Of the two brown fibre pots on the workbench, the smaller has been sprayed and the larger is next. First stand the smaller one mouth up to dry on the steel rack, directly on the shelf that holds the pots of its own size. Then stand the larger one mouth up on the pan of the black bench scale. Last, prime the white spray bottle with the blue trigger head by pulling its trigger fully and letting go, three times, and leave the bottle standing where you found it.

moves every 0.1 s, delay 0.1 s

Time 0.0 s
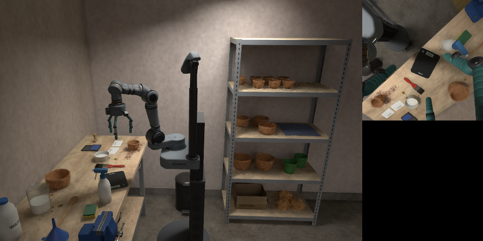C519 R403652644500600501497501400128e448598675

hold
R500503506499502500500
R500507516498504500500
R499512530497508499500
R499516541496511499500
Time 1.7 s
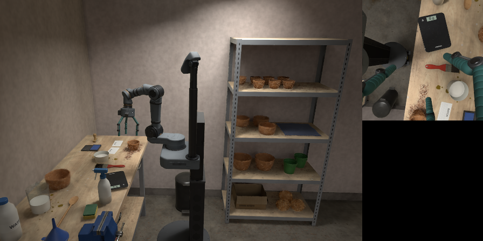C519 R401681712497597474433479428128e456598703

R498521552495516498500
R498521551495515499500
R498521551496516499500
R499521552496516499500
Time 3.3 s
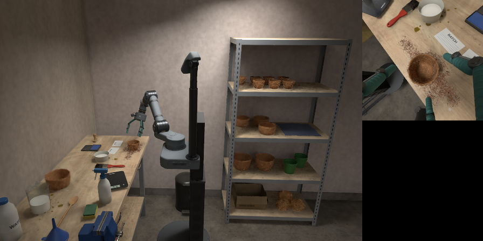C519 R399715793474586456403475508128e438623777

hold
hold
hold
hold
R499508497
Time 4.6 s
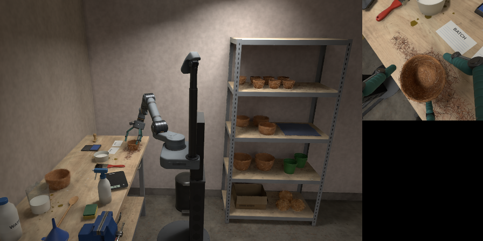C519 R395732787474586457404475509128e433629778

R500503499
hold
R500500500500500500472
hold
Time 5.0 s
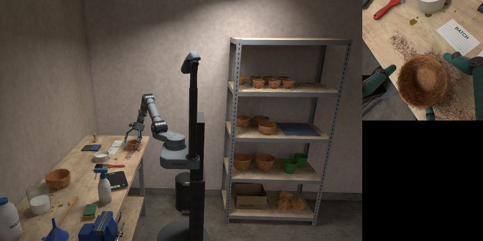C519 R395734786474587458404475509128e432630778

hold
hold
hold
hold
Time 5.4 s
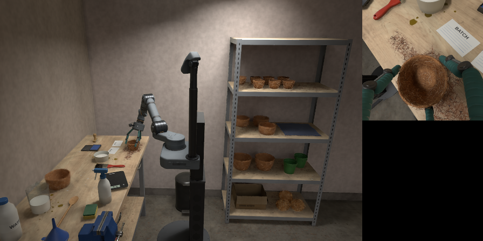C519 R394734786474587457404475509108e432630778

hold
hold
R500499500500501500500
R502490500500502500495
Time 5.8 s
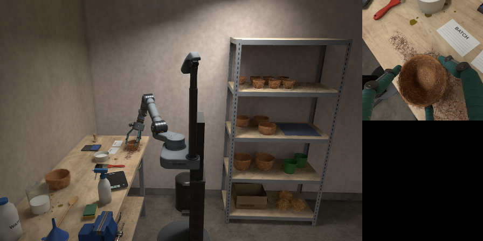C519 R395734786474587457404475509105e432630778

R504477500500504500500
R507462500500506500500
R509452501500508500500
R514448502499510500500
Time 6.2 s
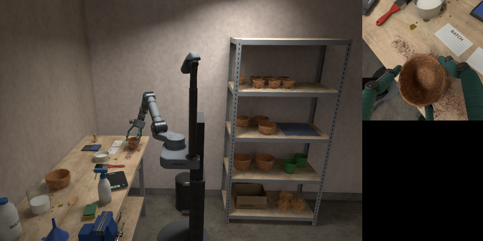C519 R396725786471587460404475514104e435623774

R519448502498511500500
R526451504499514500500
R532455504499516500500
R537462504498517500500
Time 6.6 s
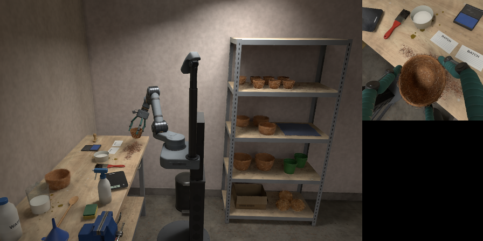C519 R402706787465587465408474528103e446610763

R541469505498518500500
R543477506499519500500
R544481505499519499500
R543483505499519499500
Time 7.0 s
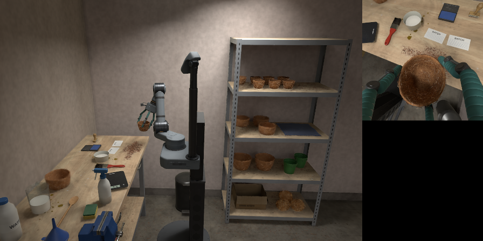C519 R420690789456587477420474555103e458602752

R542484506499519500500
R542485506499519500500
R542485506499519500500
R541484505499519499500
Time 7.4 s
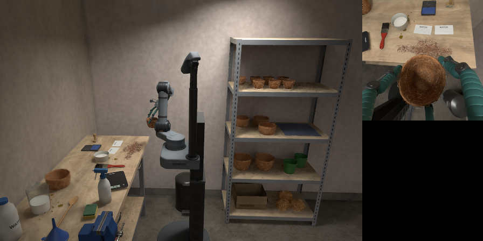C519 R436683791451586488437474573103e466599744

R540485505499518499500
R540485505499519500500
R540485505499519500500
R540485505500519500500
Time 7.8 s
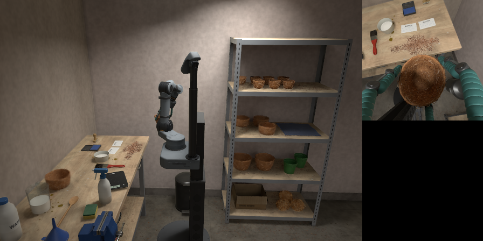C519 R455676793450586504463475589102e470598738

R540485505500518500500
R540485505499518499500
R540484505499519499500
R540484505500519500500
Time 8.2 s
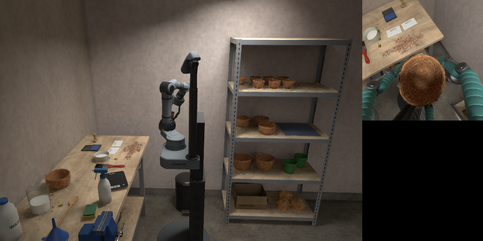C519 R472669796453586518490475596102e473598735

R541484505500519500500
R542485505500519500500
R543484505500519500500
R543483505500518500500
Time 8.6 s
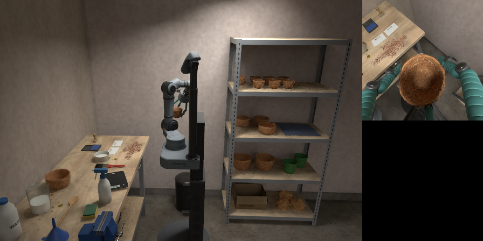C519 R490662798460586530518475595102e476598736

R545483505500519500500
R545484505500518500500
R542485504500517500500
R534487504500514499500
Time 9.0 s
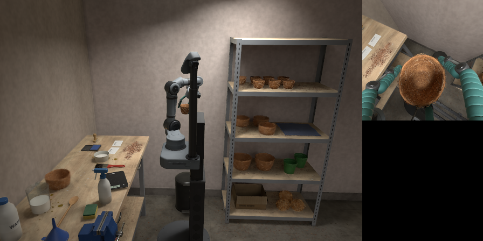C519 R509655800469586540543475587102e483598738

R524491503500510499500
R511495502
hold
R500500500
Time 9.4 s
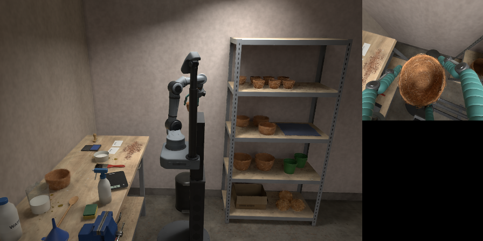C519 R520651801476587544556475579102e487598740

hold
hold
R500497500
R500492500e500492500
R500486500e499484500
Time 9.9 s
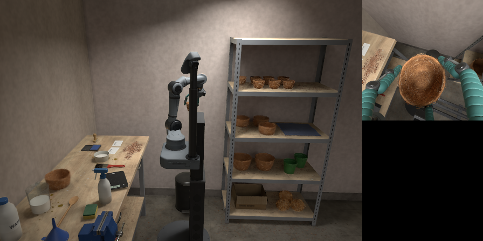C519 R520650801476587544556475579102e487598740

R500481500e499479500
R500477500e501479500
R500474500e501479500
R500476500e501479500
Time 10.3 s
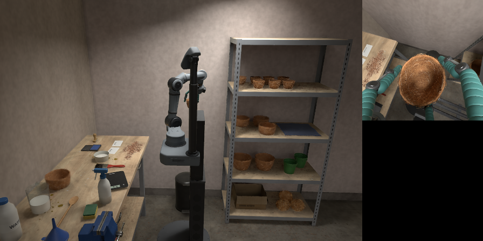C519 R520642801476587544555475579102e487590740

R500479500e500479500
R500480500e500479500
R500479500e500479500
R500478500e500479500
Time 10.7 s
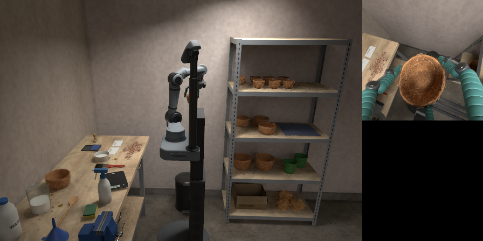C519 R520633801477587544555475579102e487581740

R500478500e500479500
R500480500e500479500
R500480500e500479500
R500480500e500479500
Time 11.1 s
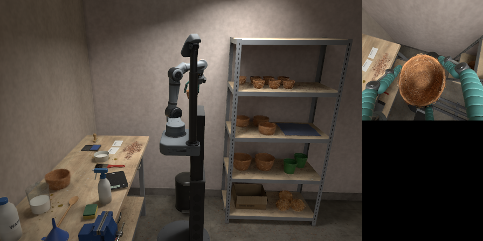C519 R520623801477587544555475579102e487572740

R500479500e500479500
R500478500e500479500
R500479500e500479500
R500481500e500479500
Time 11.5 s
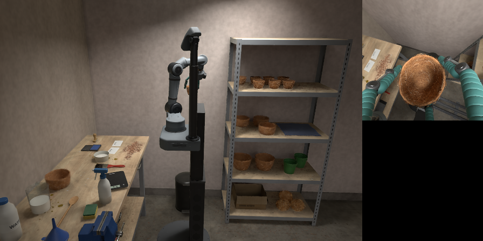C519 R520615801476587544555475579102e487563740

R500480500e499479500
R500482500e499479500
R500487500e499481499
R500493500e499489499
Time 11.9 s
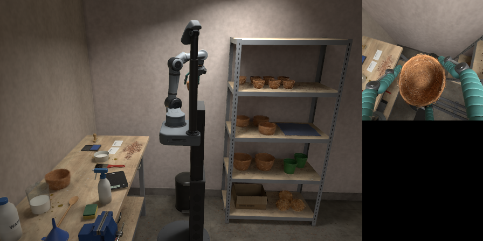C519 R520606801476587544555475579102e487554740

hold
hold
hold
B497500499
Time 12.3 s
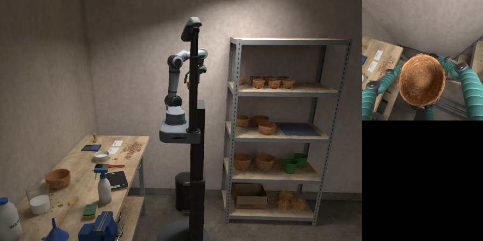C519 R520604801476587544555475579102e487551740

B492500497
B486500494
B479500492
B473500490
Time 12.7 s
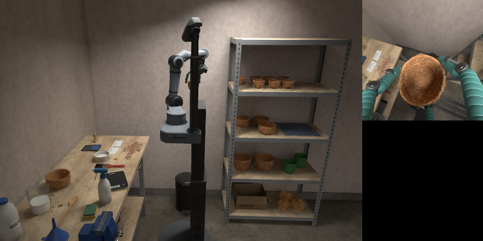C519 R523604801477587544556475579102e490551740

B468500487
B463499485
B458498483
B453498482
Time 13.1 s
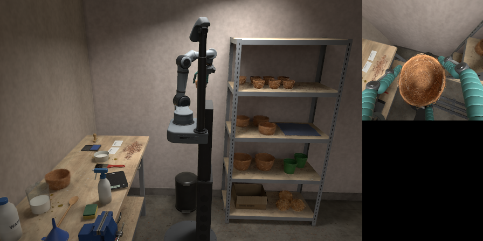C519 R541604800479587545559475577102e505551740

B448498480
B443496478
B440495476
B437494475
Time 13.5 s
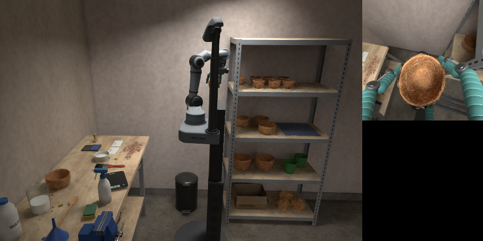C519 R568604798481587546563475573102e530551740

B434492474
B431490474
B429489473
B428487472
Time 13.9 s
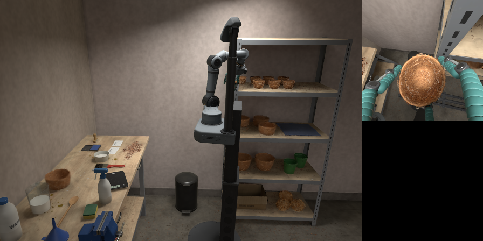C519 R605604794485587548569475568102e562551740

B427485471
B427484471
B427482471
B429481472
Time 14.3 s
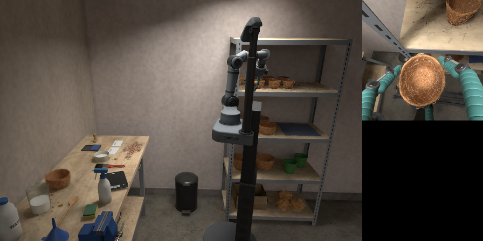C519 R645604790489587549574475562102e597551739

B431480472
B433478472
B434477473
B437478475
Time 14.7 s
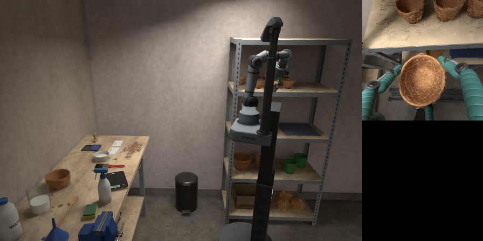C519 R684604785493587549579475555102e632551739

B441478476
B445477477
B449478478
B453479480
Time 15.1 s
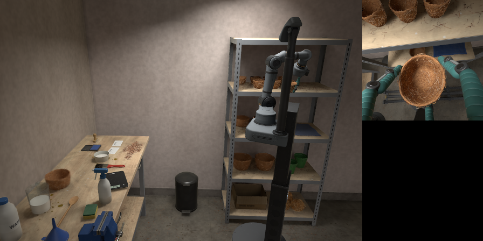C519 R718604780496587550583475549102e663551738

R499500500 B458480481
B463482483
B468484486
B473486488
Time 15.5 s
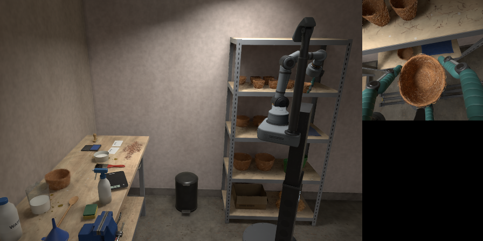C519 R744604776499587550586475545102e686551737

B478488490
B483491493
B488494495
B493496497
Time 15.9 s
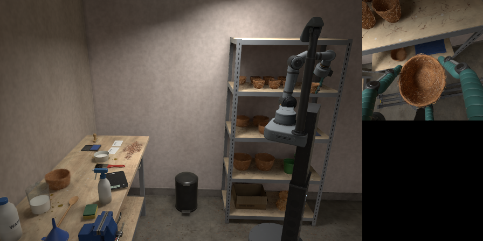C519 R756604774501587550587475542102e698551736

hold
hold
hold
hold
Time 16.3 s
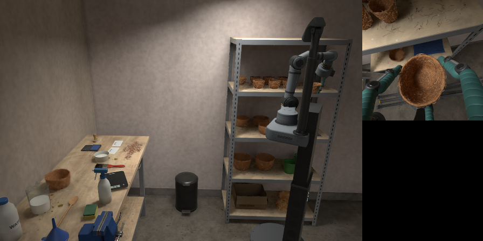C519 R759604773501587550587475542102e701551736

hold
hold
hold
hold
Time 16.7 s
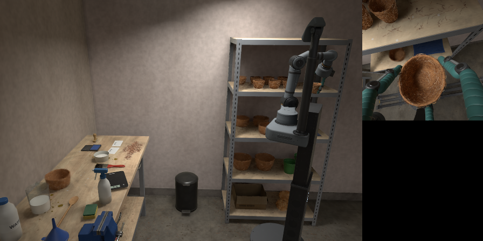C519 R759604773501587550587475542102e701551736

hold
hold
R502500510
R504501523
R507501537
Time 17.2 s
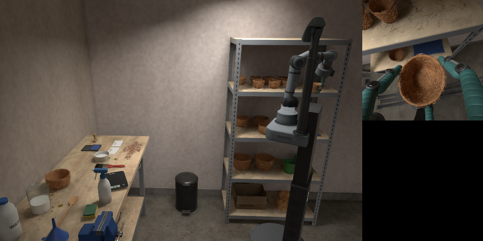C519 R760604774501587550587475541102e701551737

R510501547
R511502553
R511502554
R511501555
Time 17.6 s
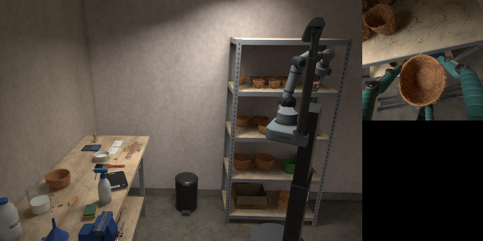C519 R763605793501587549587476542102e707553742

R511501555
R511501555
R512501554
R511503551502500500500
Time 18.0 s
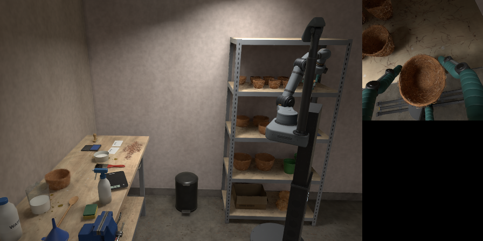C519 R768605816501587549587476542102e718558753

R510506545
R507511530
R504514515
R501511504
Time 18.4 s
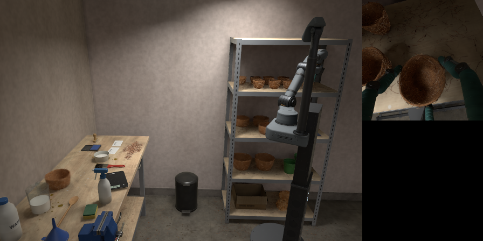C519 R772609834501587549587476542102e728566765

R500505500501500499525
R501502499
hold
hold
